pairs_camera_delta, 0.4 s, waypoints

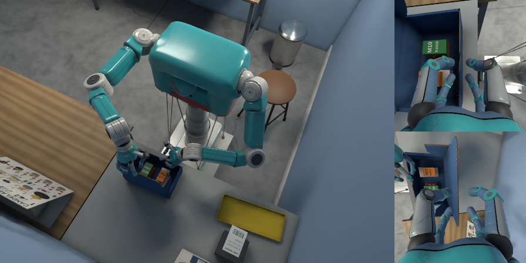R -256 147 1164, 10 72 69, -92 33 -21, 44, tips 0 -29 123, 28 0 123, 0 29 123, -29 0 123. L -152 129 1424, -65 18 74, -18 -98 7, 33, tips 0 23 123, 23 0 123, 0 -23 123, -23 0 123. Base. Camera 1435, 2 -44 -90

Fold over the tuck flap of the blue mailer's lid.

R: position x=+0 y=+13 z=+31 rotation rx=+3.1 ry=+1.3 rz=-0.5 grip=-1 thumb thumb_x=+0 thumb_y=+0 thumb_z=+0 index index_x=+0 index_y=+0 index_z=+0 middle middle_x=+0 middle_y=+0 middle_z=+0 ring ring_x=+0 ring_y=+0 ring_z=+0 | L: position x=-3 y=+12 z=+19 rotation rx=-0.1 ry=+0.2 rz=+0.1 grip=+1 thumb thumb_x=+0 thumb_y=+0 thumb_z=+0 index index_x=+0 index_y=+0 index_z=+0 middle middle_x=+0 middle_y=+0 middle_z=+0 ring ring_x=+0 ring_y=+0 ring_z=+0 | base forward=+0 left=+0 turn_left=+0.0
